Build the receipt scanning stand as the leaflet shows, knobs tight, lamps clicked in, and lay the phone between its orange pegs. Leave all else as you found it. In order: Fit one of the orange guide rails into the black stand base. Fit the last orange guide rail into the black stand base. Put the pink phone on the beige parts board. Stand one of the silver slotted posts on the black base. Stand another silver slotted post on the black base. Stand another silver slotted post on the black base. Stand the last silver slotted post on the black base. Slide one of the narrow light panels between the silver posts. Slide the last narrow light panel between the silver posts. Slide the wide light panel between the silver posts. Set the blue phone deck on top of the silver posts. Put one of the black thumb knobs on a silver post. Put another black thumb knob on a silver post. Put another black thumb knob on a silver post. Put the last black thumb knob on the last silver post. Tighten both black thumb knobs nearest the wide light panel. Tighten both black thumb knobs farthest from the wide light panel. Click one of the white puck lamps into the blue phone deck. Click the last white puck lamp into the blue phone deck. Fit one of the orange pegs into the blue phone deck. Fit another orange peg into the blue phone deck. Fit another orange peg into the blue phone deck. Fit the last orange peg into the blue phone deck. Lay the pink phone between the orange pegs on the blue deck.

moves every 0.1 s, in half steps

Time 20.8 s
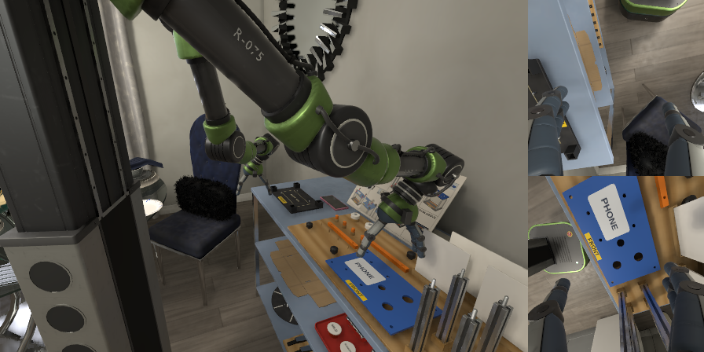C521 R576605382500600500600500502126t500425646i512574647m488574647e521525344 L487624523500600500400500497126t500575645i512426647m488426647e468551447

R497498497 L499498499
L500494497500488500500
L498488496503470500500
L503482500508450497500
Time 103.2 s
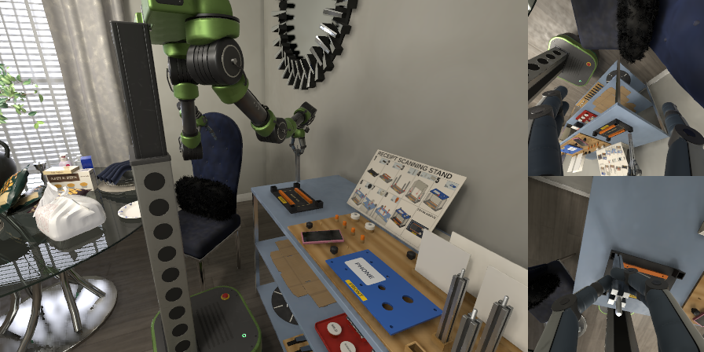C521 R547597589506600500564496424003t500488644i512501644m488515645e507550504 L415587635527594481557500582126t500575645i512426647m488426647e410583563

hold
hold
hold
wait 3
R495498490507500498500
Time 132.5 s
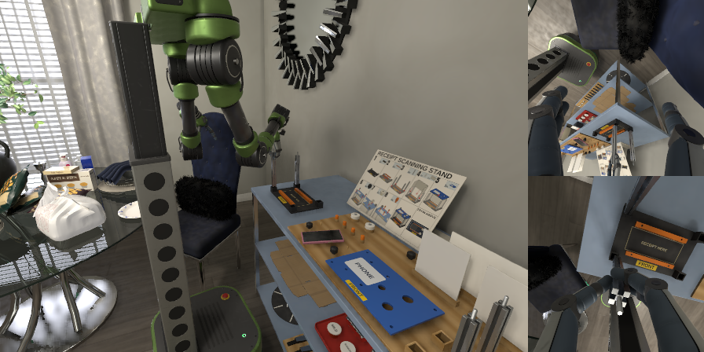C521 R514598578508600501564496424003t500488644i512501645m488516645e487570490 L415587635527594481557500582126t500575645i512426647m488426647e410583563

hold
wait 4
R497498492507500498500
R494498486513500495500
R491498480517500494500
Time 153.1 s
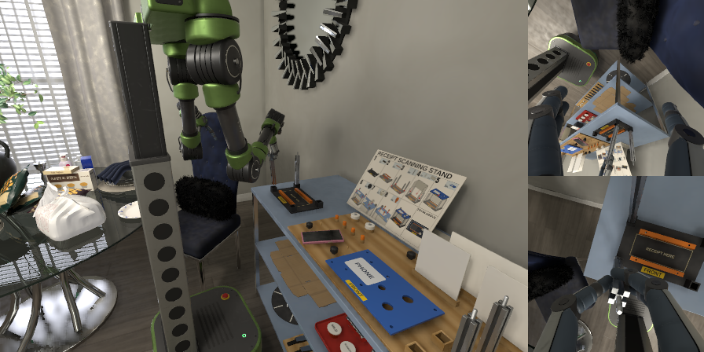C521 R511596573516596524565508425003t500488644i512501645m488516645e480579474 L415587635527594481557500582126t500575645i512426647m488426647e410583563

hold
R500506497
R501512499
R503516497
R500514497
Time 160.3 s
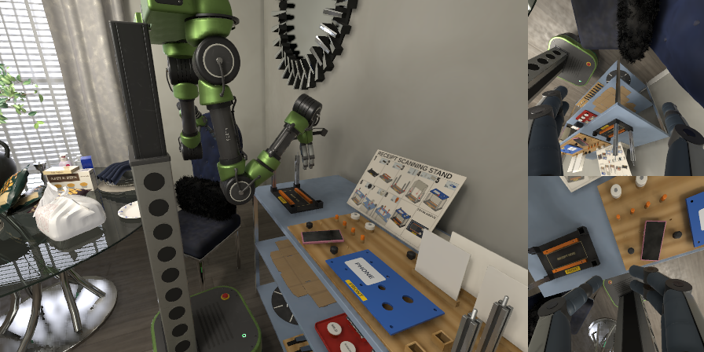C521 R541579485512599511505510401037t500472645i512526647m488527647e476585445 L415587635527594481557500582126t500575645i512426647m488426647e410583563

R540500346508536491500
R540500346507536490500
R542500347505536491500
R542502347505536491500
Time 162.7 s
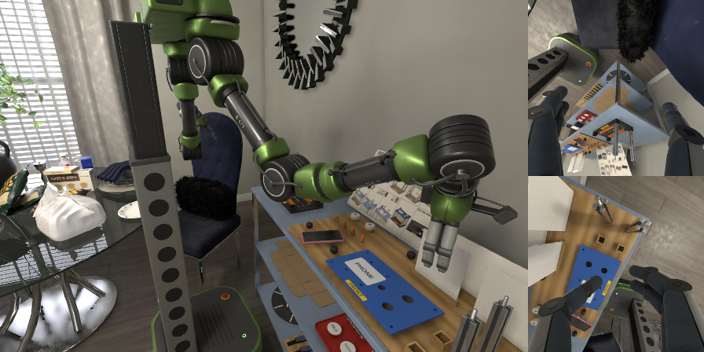C521 R582584347501600500432501427037t500472645i512526647m488527647e512559395 L415586635527594481557500582126t500575645i512426647m488426647e410583563

R532508366502520504500
R527508383499520501500
R520514414
R512524446499510499500
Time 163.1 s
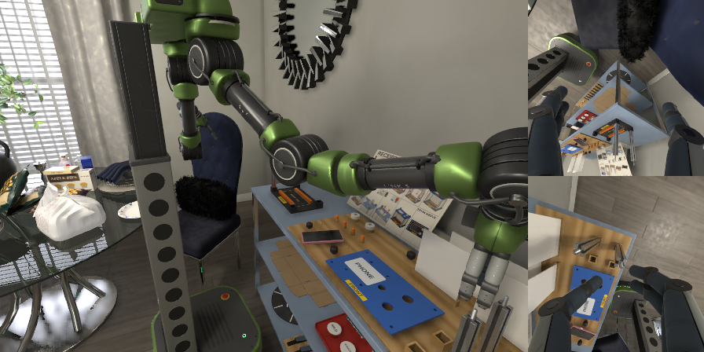C521 R586586330499600501425500434037t500472645i512526647m488527647e517544383 L415586635527594481557500582126t500575645i512426647m488426647e410583563

R506526473
R501524490
R500516497
R497510500
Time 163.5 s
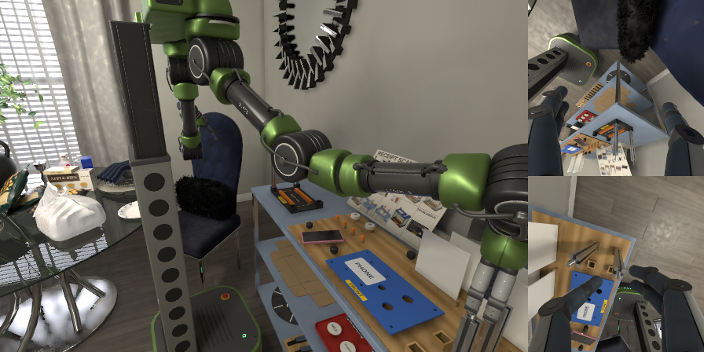C521 R587590327500600501424500435037t500472645i512526647m488527647e518542381 L415586635527594481557500582126t500575645i512426647m488426647e410583563

R497506500
hold
hold
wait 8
R496496504
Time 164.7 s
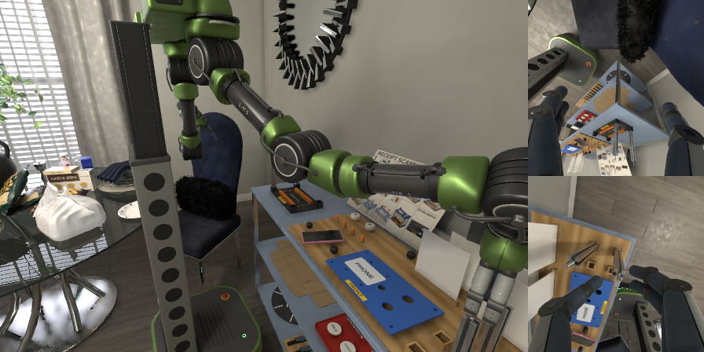C521 R587591327500600500424500435037t500472645i512526647m488527647e518542381 L415586635527594481557500582126t500575645i512426647m488426647e410583563

hold
hold
hold
hold
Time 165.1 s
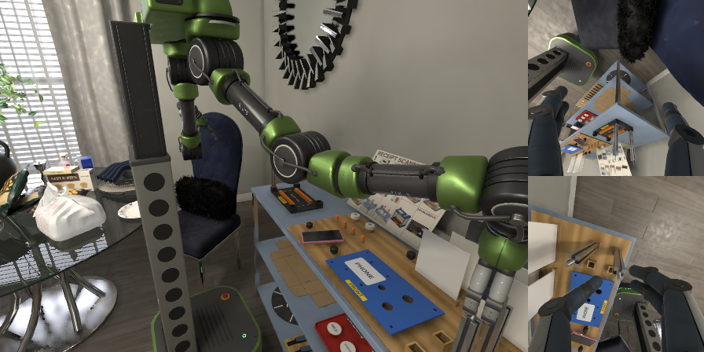C521 R587591328500600500424500435037t500472645i512526647m488527647e517542382 L415586635527594481557500582126t500575645i512426647m488426647e410583563

R497514503
R497530503
R497546503
R497552503
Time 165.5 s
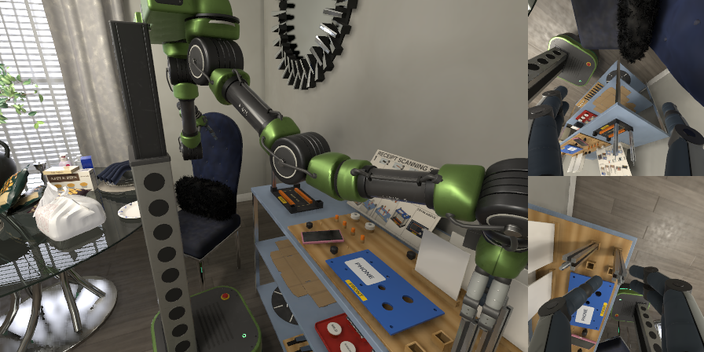C521 R587595328500600500424500435037t500472645i512526647m488527647e517543382 L415586635527594481557500582126t500575645i512426647m488426647e410583563

R497552500
R497550500
R497540500
R497532500
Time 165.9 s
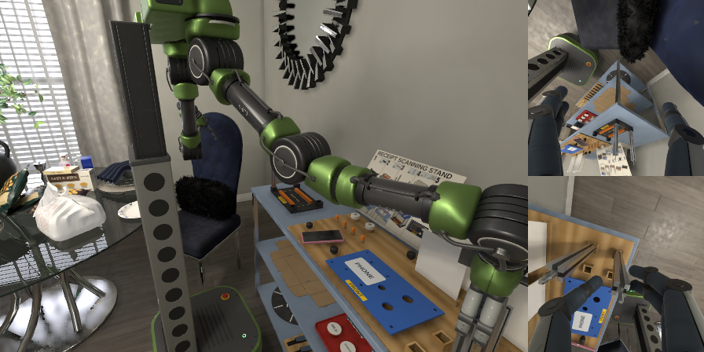C521 R587603328500600501424500435037t500472645i512526647m488527647e517543382 L415586635527594481557500582126t500575645i512426647m488426647e410583563

R497522500
R497514500
R497506500
hold
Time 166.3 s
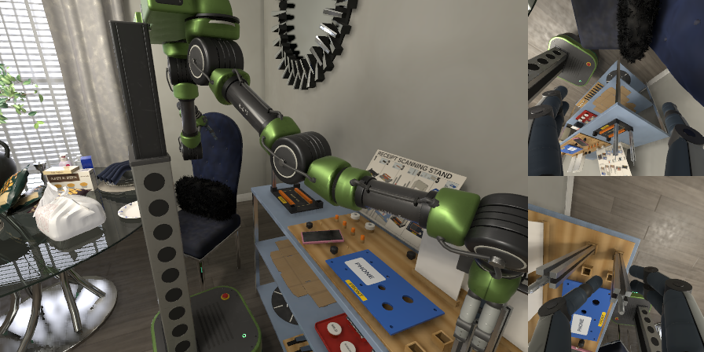C521 R587606328500600500424500435037t500472645i512526647m488527647e517543382 L415586635527594481557500582126t500575645i512426647m488426647e410583563

hold
hold
Rt500504500i500496500m500495500
Rt500505500i500495500
Rt500505500i500495500m500495500
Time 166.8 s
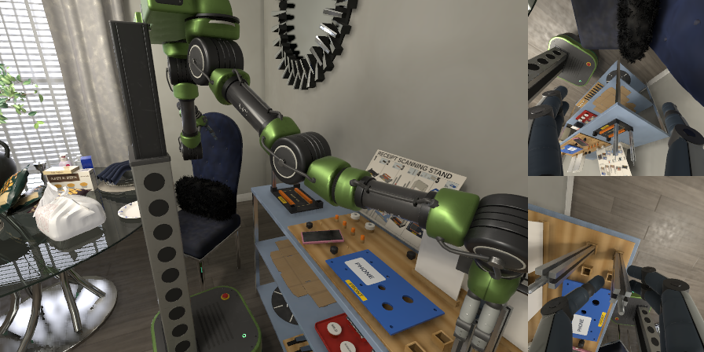C521 R587606328500600500424500435030t500476645i512523647m488523647e517543382 L415586635527594481557500582126t500575645i512426647m488426647e410583563

Rt500505500i500495500m500495500
Rt500505500i500495500m500495500
Rt500505500i500495500m500495500
Rt500505500i500495500m500494500
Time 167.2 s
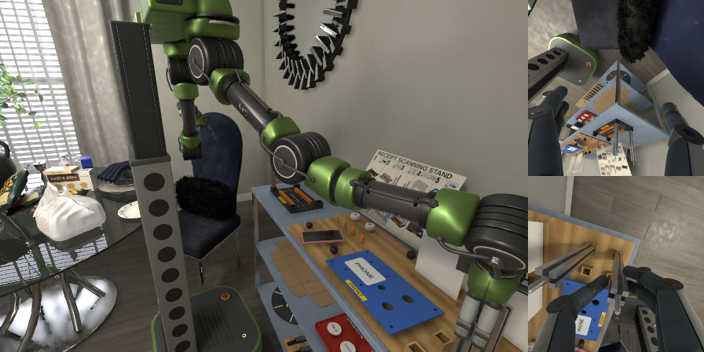C521 R587606328500600500424500435018t500482645i512517647m488517647e517543382 L415586635527594481557500582126t500575645i512426647m488426647e410583563

R499498501t500505500i500495500m500494500
Rt500505500i500495500m500497500
Rt500499500i500495500m500500499
Ri500495500
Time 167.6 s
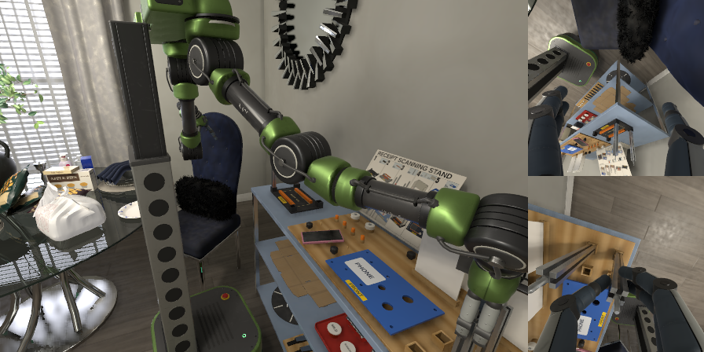C521 R587606328500600500424500435013t500483646i512511647m488517647e517543382 L415586635527594481557500582126t500575645i512426647m488426647e410583563

Ri500495500m500499499
Ri500495500
Rt500501500i500499500
Rt500511496i500494497m500492497
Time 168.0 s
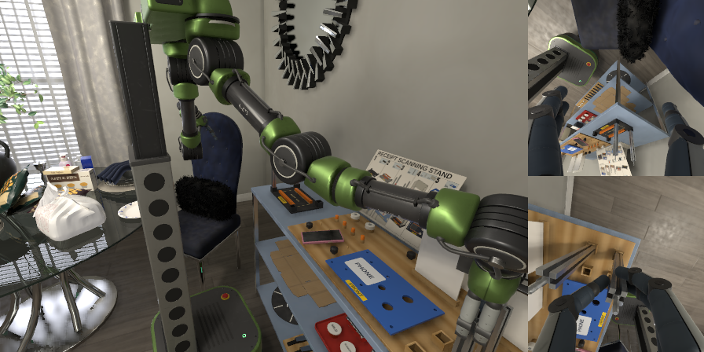C521 R587606328500600500424500435012t500483646i512507647m488516647e517543382 L415586635527594481557500582126t500575645i512426647m488426647e410583563

Rt500520491i500487493m500485494
Rt500522489i500485492m500482492
Rm500479491
Ri500492496m500478491
Rm500477490
Rt500519490
Rt500520490i500492496
Rm500476489
R497492503t500520489i500491496
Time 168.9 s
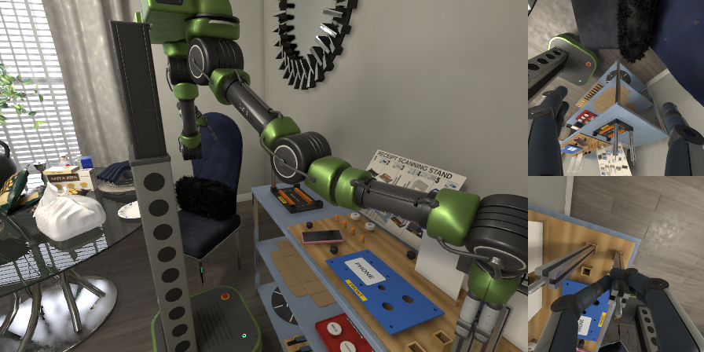C521 R587606328500600500424500435003t500488643i512501643m488516646e517543382 L415586635527594481557500582126t500575645i512426647m488426647e410583563

R496466510500498500500
R495442523499496499500
R491434560499488499500
R483444600497478497500
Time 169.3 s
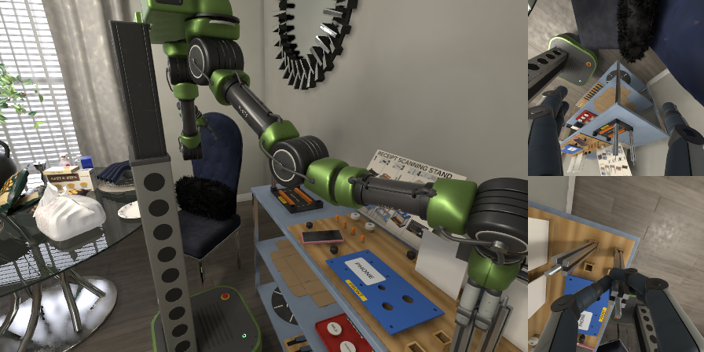C521 R587600331500600500425500434002t500489643i512500644m488516646e516547384 L415586635527594481557500582126t500575645i512426647m488426647e410583563

R479458631497472497500
R476466645498468496500t500519490i500492496m500475488
R479470651497468494500
R482470651497470492500
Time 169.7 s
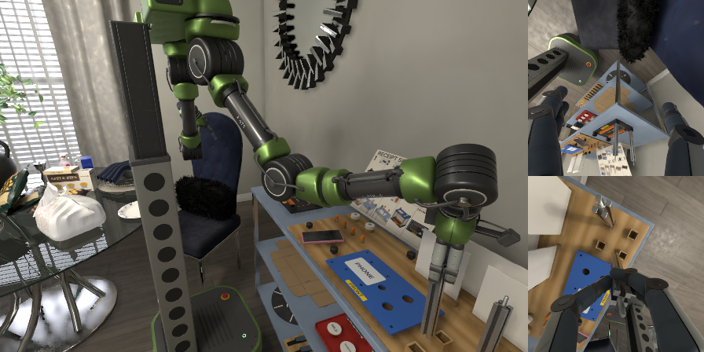C521 R584594351503600498436500423002t500489643i512500644m488516646e512561397 L415586635527594481557500582126t500575645i512426647m488426647e410583563

R482472651497474486500
R481472652497478480500
R475474652496480477500
R471474651498480476500i500493496m500474487
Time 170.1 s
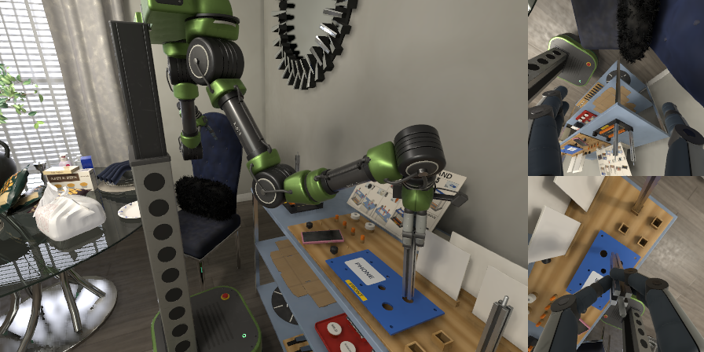C521 R582590371510599496446502416002t500489643i512500644m488516646e505571411 L415586635527594481557500582126t500575645i512426647m488426647e410583563

R469474650501478479500
R472474649502476480500
R475478649504474484500
R478480649504472487500
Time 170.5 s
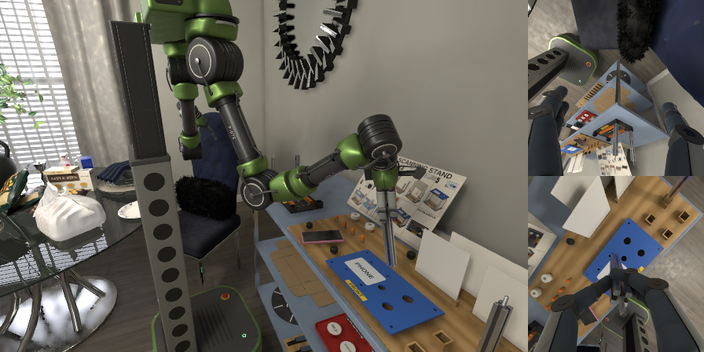C521 R579586395522597497456507410002t500489643i512501643m488516646e496579422 L415587635527594481557500582126t500575645i512426647m488426647e410583563

R478482649505470489500
R478484649504468490500t500519491i500493498m500473487
R478488649504466493500
R478490649503464494500
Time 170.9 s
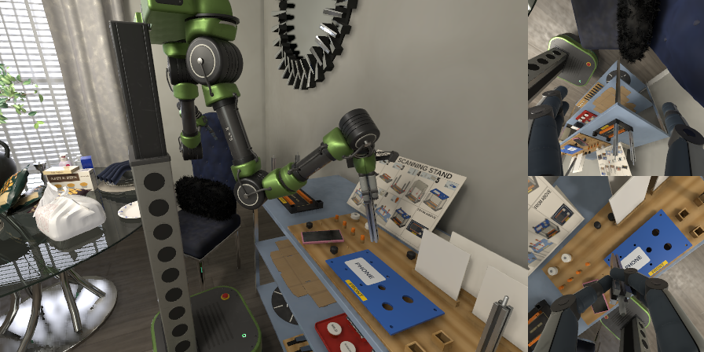C521 R575583421529596503474511404003t500489643i512501644m488516646e491582431 L415587635527594481557500582126t500575645i512426647m488426647e410583563

R479494651503464497500
R479496651503462497500
R481500649501462499500
R479502648500460500500
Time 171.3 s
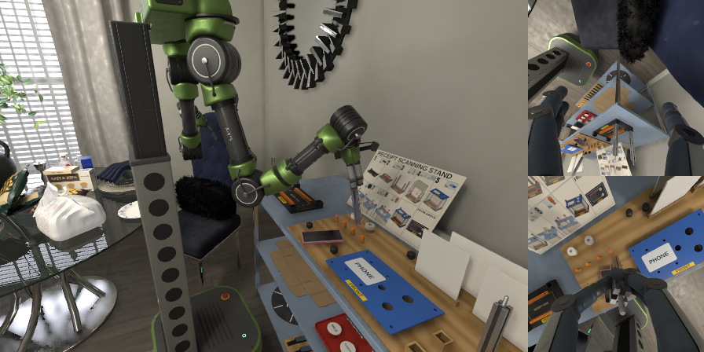C521 R572583444529595509493511401002t500489643i512500645m488516646e488583437 L415587635527594481557500582126t500575645i512426647m488426647e410583563

R481504649499460501500
R481506649497460503500
R481508649497460503500
R481510649497458503500i500494497m500473486
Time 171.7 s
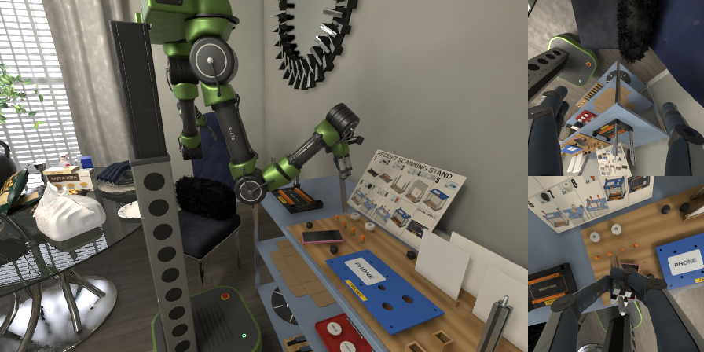C521 R570584467526596512514509401002t500489643i512500645m488516646e488583442 L415587635527594481557500582126t500575645i512426647m488426647e410583563

R481510649496458502500
R481510649496458502500
R479510648496458502500
R479510648496458502500
